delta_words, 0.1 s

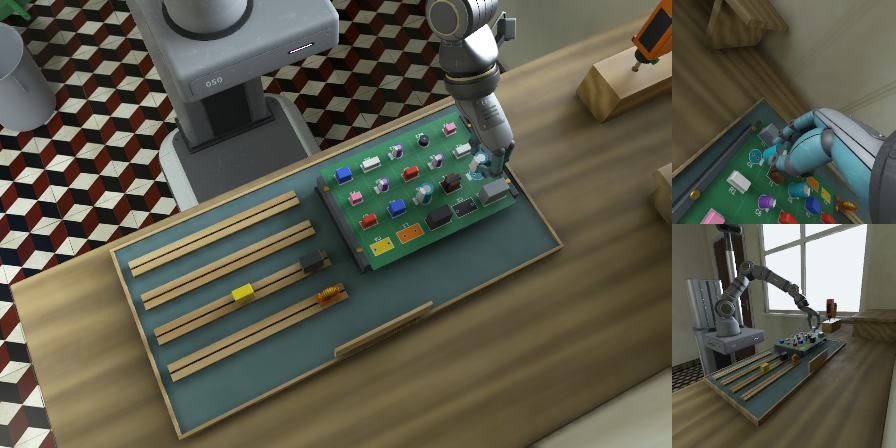R 203 701 390, 0 100 0, 44 0 -90, 12, tips 12 27 104, 20 51 106, 6 52 106. Base. Camera 796, 0 92 38, 100 -1 0

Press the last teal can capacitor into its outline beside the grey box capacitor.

R right 7 down 12 away 5 tipaway 0 close 12t501510497i499495498m500495498 B500500500
